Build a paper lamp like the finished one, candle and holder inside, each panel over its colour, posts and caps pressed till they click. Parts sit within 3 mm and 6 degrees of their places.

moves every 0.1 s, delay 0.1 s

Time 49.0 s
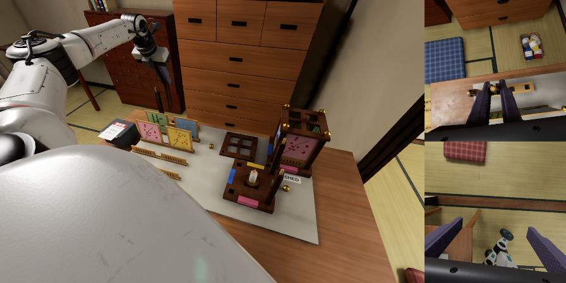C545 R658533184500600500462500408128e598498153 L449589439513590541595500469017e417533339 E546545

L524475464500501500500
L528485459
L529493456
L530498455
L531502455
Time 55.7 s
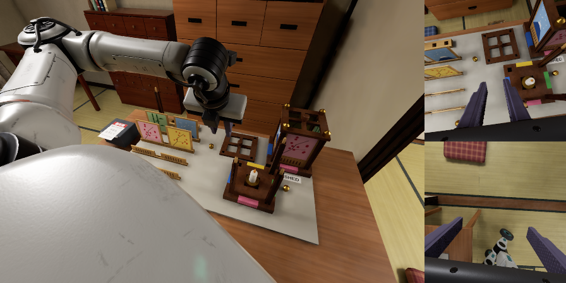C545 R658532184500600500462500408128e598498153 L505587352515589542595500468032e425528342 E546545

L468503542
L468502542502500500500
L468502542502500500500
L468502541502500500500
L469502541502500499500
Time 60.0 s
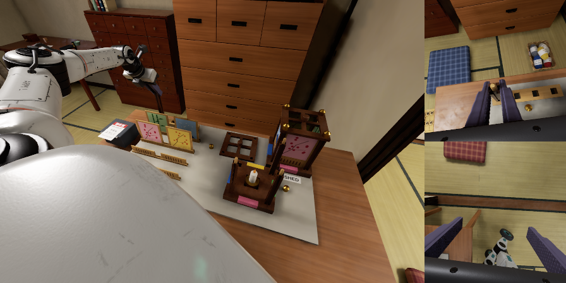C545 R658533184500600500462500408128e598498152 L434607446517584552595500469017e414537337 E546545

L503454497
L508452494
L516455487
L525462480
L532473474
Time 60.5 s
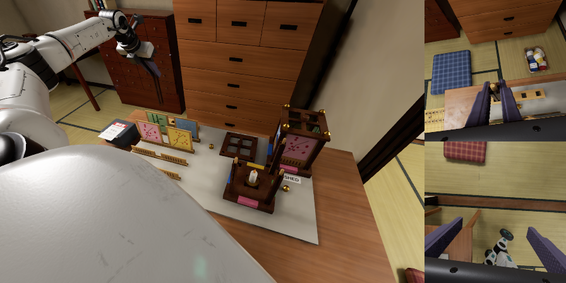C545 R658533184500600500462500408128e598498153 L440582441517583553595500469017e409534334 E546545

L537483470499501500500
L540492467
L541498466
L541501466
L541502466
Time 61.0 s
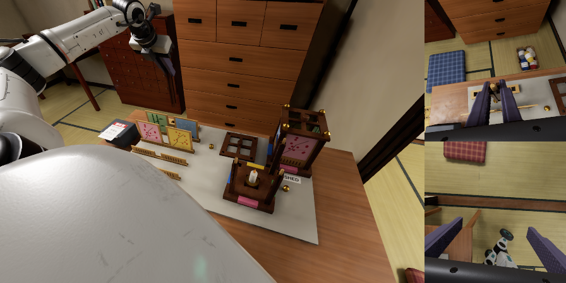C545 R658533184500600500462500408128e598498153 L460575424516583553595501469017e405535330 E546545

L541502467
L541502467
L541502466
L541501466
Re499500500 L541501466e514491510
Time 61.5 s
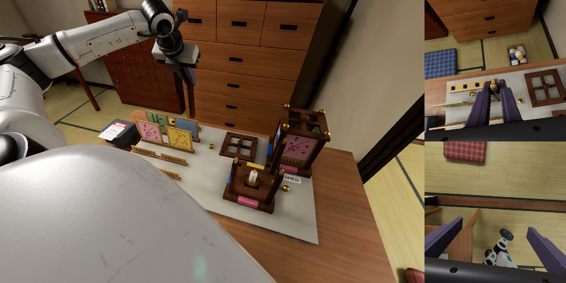C545 R658533184500600500462500408128e598498153 L483576405517584552595500469017e407534332 E546545

L541501467
L541499466500501499500
L540502466
L540502467
L541503467
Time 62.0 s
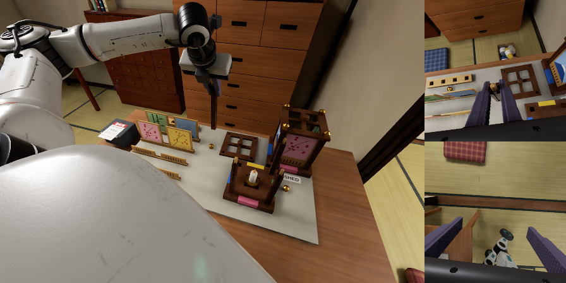C545 R658533184500600500462500408128e598498153 L505576387518583552595500468017e418529339 E546545

L540508467e536488513
L538515468e537489511
L533525472
L528535477
L519543485
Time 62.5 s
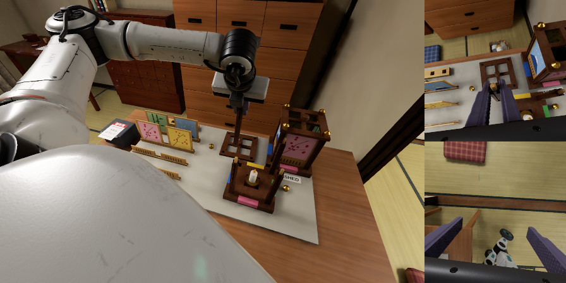C545 R658533184500600500462500408128e598498153 L525585370517583552595500468017e437524346 E546545

L510546492
L504538497
L501525499
L499513499
hold
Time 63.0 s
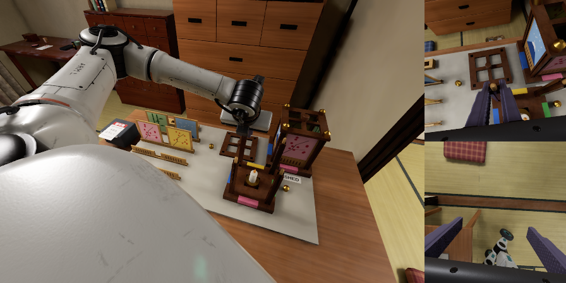C545 R658532184500600500462500408128e598498153 L529604367518584552595500468017e446531348 E546545

hold
hold
L501502501
L501504501
L500507501
L500508501
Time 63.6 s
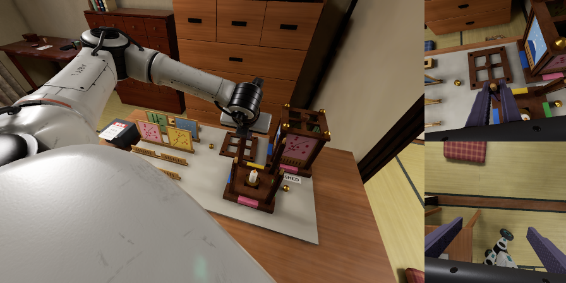C545 R658532184500600500462500408128e598498153 L529606367518584552595500468017e446532348 E546545

L500510500500501500500e503500500
L500513499
L500512501
L500509501
L500509501
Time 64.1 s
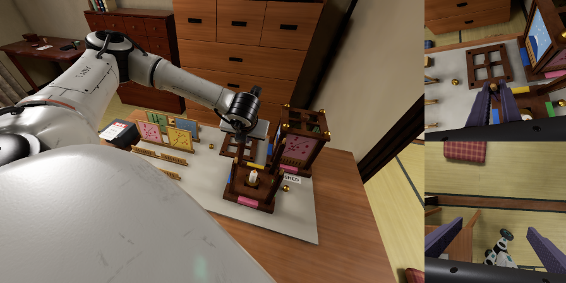C545 R658533184500600500462500408128e598498153 L529611367518584552594500467017e447533348 E546545

L500512502
hold
L501512502
hold
hold
L500505501
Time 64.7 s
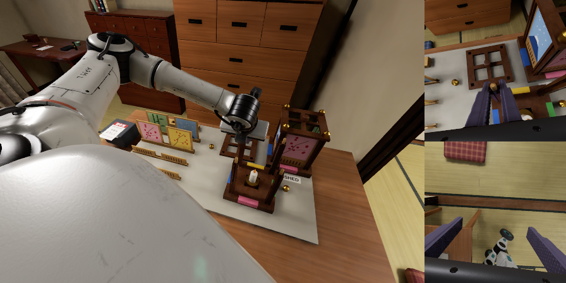C545 R658533184500600500462500408128e598498153 L530612368518583552594500467017e448534349 E546545

L500498499
L500497499
hold
hold
hold
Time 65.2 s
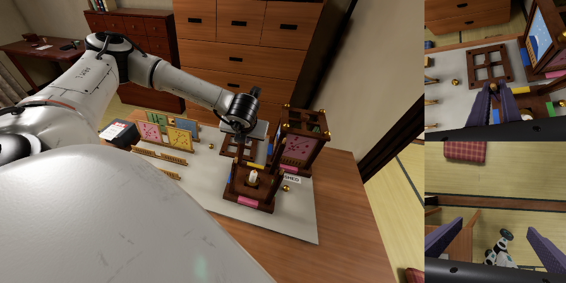C545 R658533184500600500462500408128e598498153 L529611367518583552594500467017e447534348 E546545

L500497499500500500515
hold
hold
hold
hold
hold
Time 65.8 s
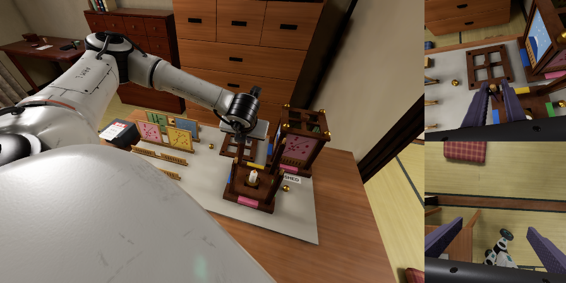C545 R658533184500600500462500408128e598498153 L529610367519583553594500467032e447533348 E546545

hold
hold
hold
hold
hold
L500487500
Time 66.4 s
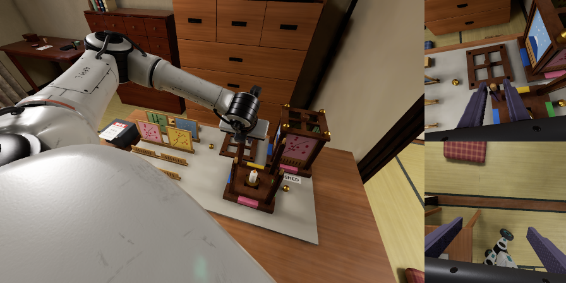C545 R658533184500600500462500408128e598498153 L529611367518583552594500467032e447533348 E546545

L500472500
L500460499
L497454499499502501488e491482497
L485460498498508506500e481482495
L471473496497514511500
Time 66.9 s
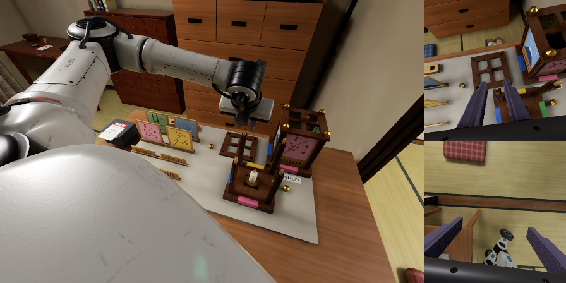C545 R658533184500600500462500408128e598498153 L528592367519584551593501464032e443528347 E546545

L460497495496519513500
L455518495495522515500
L455529494494524515500
L456532493494524514500
L457532494494524512500
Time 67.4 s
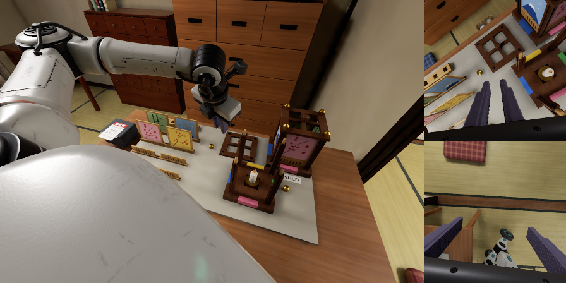C545 R658533184500600500462500408128e598498153 L505597363514592537570518430020e423529342 E546545

L457533494494524512500
L457532494494525511500
L457532493493526510500
L456532494493526509500
L457531494493526509500
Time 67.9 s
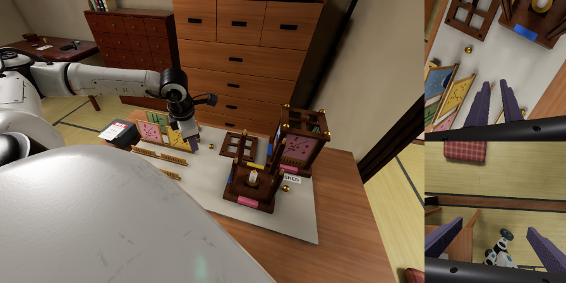C545 R658533184500600500462500408128e598498153 L481615360508598520526517405020e405537331 E546545

L457531494492526508500
L457531494492526507500e485507482
L457531494492525505500
L460530494492522504500
L472526496495514503500
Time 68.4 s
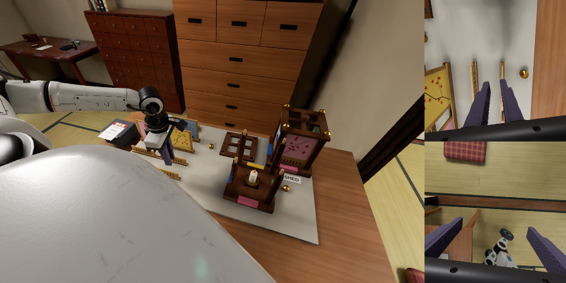C545 R658533184500600500462500408128e598498153 L458632357501600503478503403020e395540321 E546545

L486520498499506501500
L495511499
L499503500
hold
hold
L501508500
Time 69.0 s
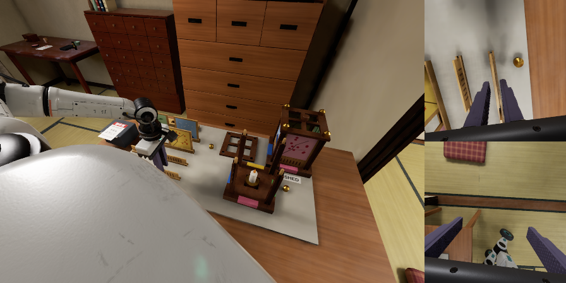C545 R658533184500600500462500408128e598498153 L452639356500600500469500405020e394540319 E546545

L502517500499500500500
L501519500
L501516500500500500480
L501510500
L500504499
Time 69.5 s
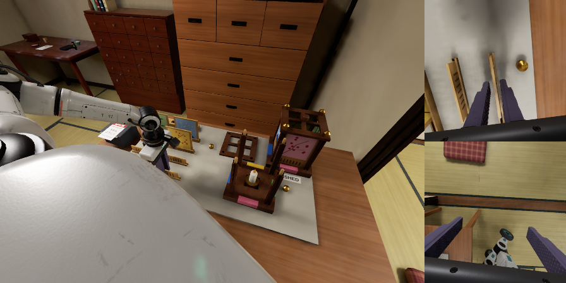C545 R658533184500600500462500408128e598498153 L453647356500600500469500405020e398539324 E546545

hold
L500500500
hold
hold
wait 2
L500487500
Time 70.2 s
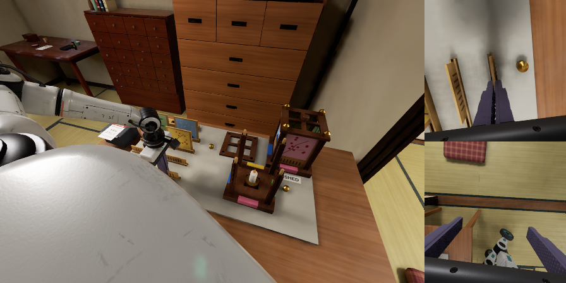C545 R658533184500600500462500408128e598498153 L452647356500600500469500405003e398539324 E546545

L503472500500499500500
L515465498500494500500
L528463495500489500500
L537466493500485500500
L541471493500483500500
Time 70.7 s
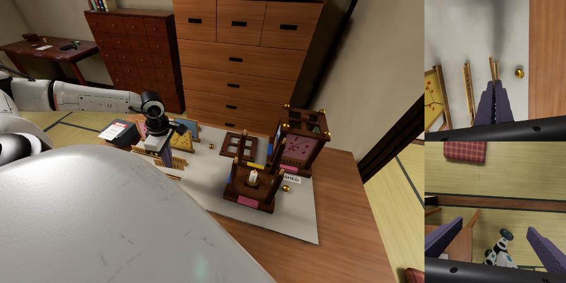C545 R658533184500600500462500408128e598498153 L461631354500600500480500402003e396539322 E546545

L543473493500482500500
L543472492500481500500
L542472492500481499500
L542473493501481499500
L542472493501481499500
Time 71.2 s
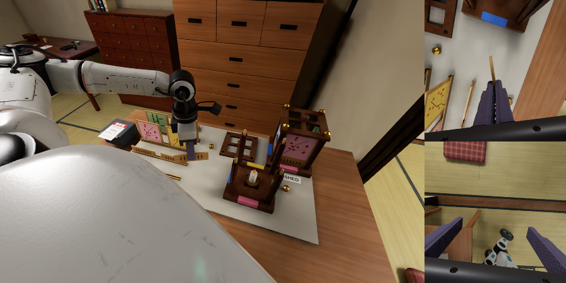C545 R658533184500600500462500408128e598498153 L484616350500600501515501401003e410536334 E546545

L542472493500480499500
L542472493500480499500e539485517
L542472493500481499500e540481514
L542472493500481499500e541484512
L542473493501481499500e541485509
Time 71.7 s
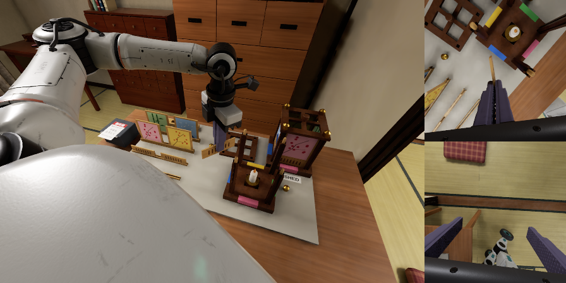C545 R658532184500600500462500408128e598498153 L507600346501600502550502413003e430528344 E546545

L542474492501481499500
L542472493500481499500
L542471493500481499500
L543473493501481499500
L544477492501481499500
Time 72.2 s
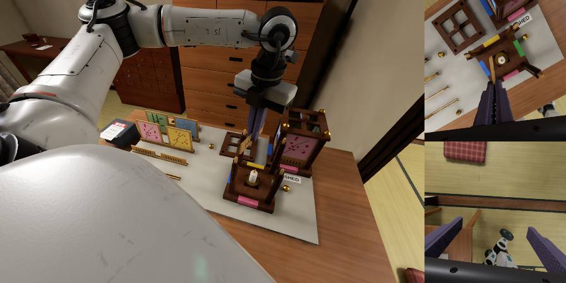C545 R658532184500600500462500408128e598498153 L531585342501600503578502437003e453520347 E546545

L545484492500482498500
L542502493501483498500
L536521494501484499500
L522528497500490499500e520506496
L508524500500496499500e505507500
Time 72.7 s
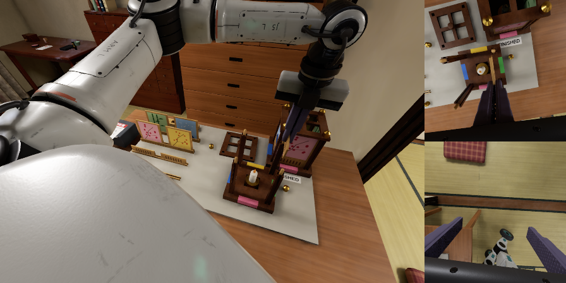C545 R658533184500600500462500408128e598498153 L553585338500600504594501465003e476517343 E546545

L500514500
hold
hold
hold
L500504501
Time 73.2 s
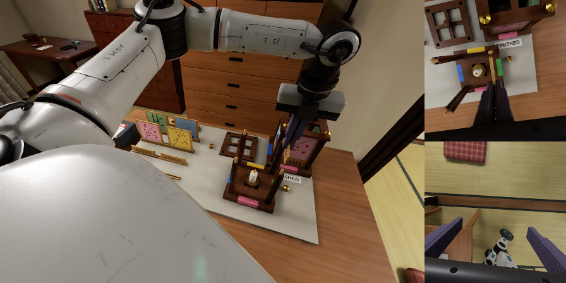C545 R658532184500600500462500408128e598498153 L554590338501600504594500467003e478519343 E546545

L499509501
L499516500
L500522499
L500528500498500500500
L501533501497500501500
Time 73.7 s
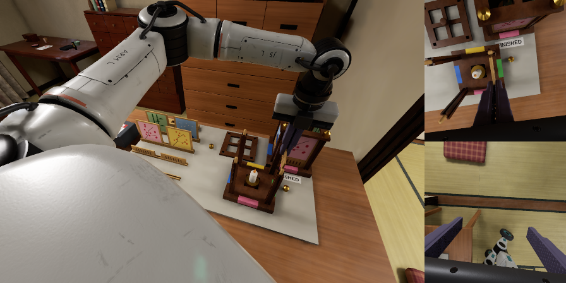C545 R658532184500600500462500408128e598498153 L554598338501600504594500467003e478522344 E546545

L500542501497500501500
L501549501
L501552501
L500551501
L500547500
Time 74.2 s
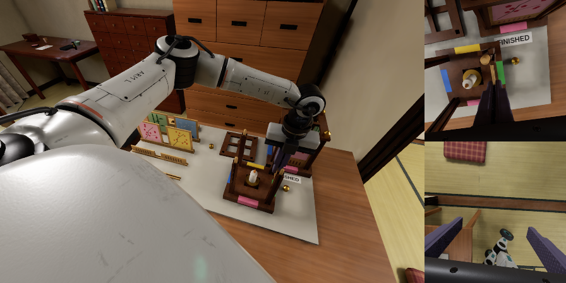C545 R658532184500600500462500408128e598498153 L554623339500600500594500467003e481534344 E546545

L500541500e508517496
Re501501499 L500530500e506512497
L501518501
L500509500500499500500
hold
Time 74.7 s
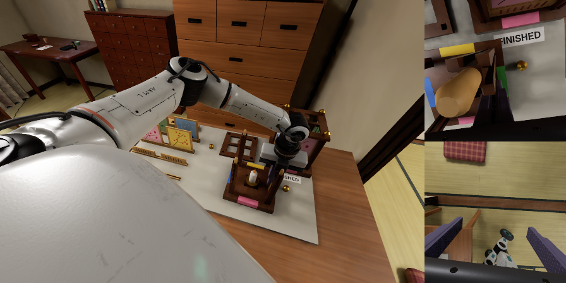C545 R658533184500600500462500408128e598499152 L554641339500600500594500467003e485544342 E546545

hold
hold
L500501500500500500512
hold
hold
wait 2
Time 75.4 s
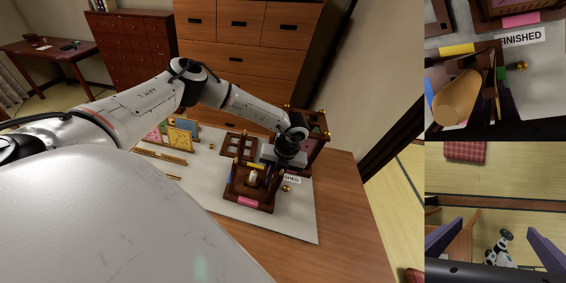C545 R658533184500600500462500408128e598499152 L554641339500600500595500468015e485544342 E546545

hold
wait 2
L500487500
L499473501500501500500
L492461502500503500500
L481458504500507500505
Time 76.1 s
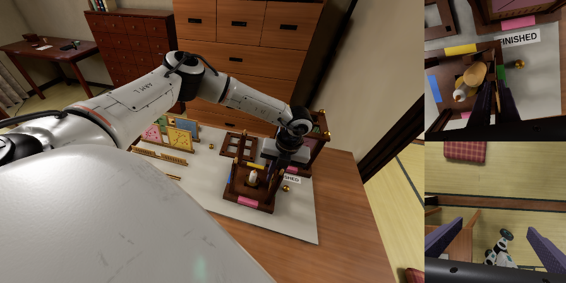C545 R658533184500600500462500408128e598499153 L553633339500600500594500466015e483541343 E546545

L468466506500511500500
L457479508500515501500
L451491510500516501500
L449498511499516501500
L448502511499517500500
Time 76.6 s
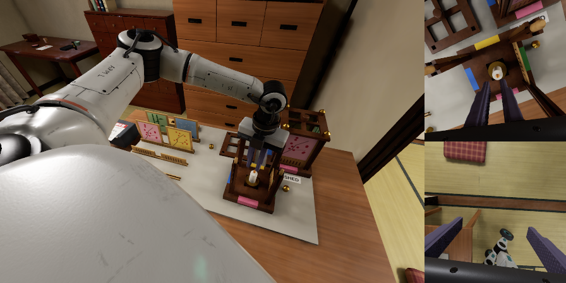C545 R658533184500600500462500408128e598499153 L532620343500600501583500444020e463532348 E546545

L448503510500517500500e451500497
L448503510500516501500e451498493
L449503510500516501500
L449503511500516501500
L449503511500516501500
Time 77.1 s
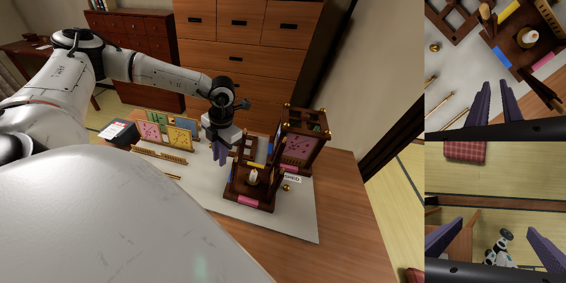C545 R658532184500600500462500408128e598498153 L504620349501600501562500421020e433532346 E546545

L448503511500517501500
L449503511500517501500
L449503510500516501500
L448503511500516501500
L449503511500517501500
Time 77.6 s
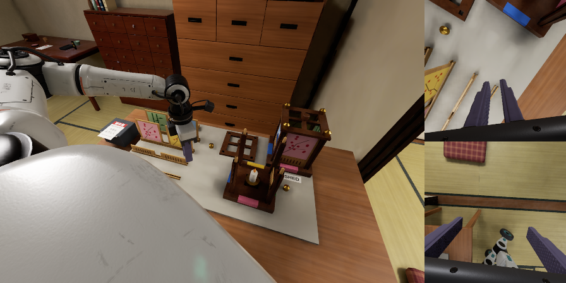C545 R658532184500600500462500408128e598498153 L475622355501600501534500406020e407537333 E546545

L449503511500517501500
L448503510500517501500
L448504510500517500500
L449503511500517500500
L449503511500517501500
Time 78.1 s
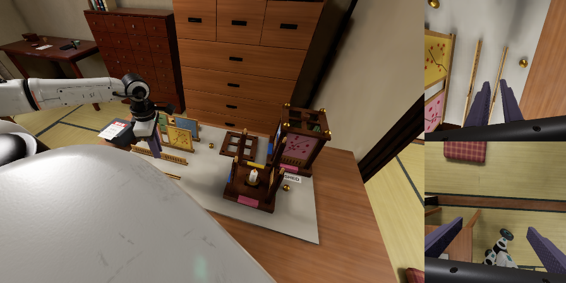C545 R658532184500600500462500408128e598498153 L447624361501600500503500400020e391540315 E546545

L450506511500517501500e487504476
L451511510500516501500
L456521509500514501500
L464529508500512501500
L479528505501508500500e501504501
